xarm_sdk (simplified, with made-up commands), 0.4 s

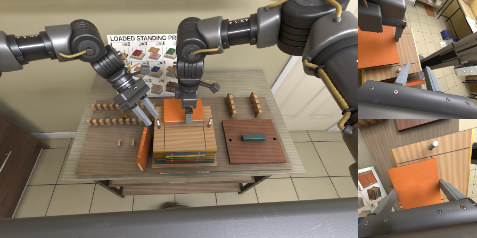R 517 -57 186, 1 0 -100, -100 2 -1, 105. L 441 70 245, -49 -52 -70, -86 43 28, 38. Base. Camera 120 -3 723, 55 -3 -84, -6 -100 0
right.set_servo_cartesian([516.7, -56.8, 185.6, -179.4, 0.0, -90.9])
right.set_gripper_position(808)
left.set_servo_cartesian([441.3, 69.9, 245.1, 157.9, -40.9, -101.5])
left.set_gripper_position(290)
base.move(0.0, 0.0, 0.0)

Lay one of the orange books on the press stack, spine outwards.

right.set_servo_cartesian([515.6, -58.2, 183.0, -180.3, -0.2, -91.6])
right.set_gripper_position(724)
left.set_servo_cartesian([425.8, 86.5, 219.0, 170.6, -36.4, -134.5])
